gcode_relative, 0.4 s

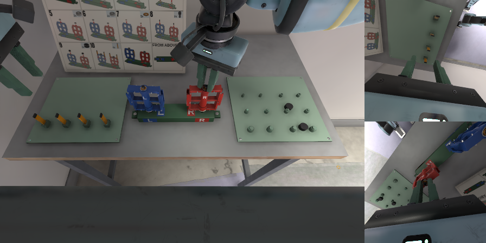R 469 -55 132, 0 1 -100, 50 87 1, 14. L 448 324 165, 0 1 -100, -100 0 0, 45. Base. Head 0 60. Camera 190 0 442, 50 0 -87, 0 -100 0

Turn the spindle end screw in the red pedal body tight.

T1 G91 G1 X0.0 Y0.0 Z0.0 A0.0 B0.0 C36.5 S0.2
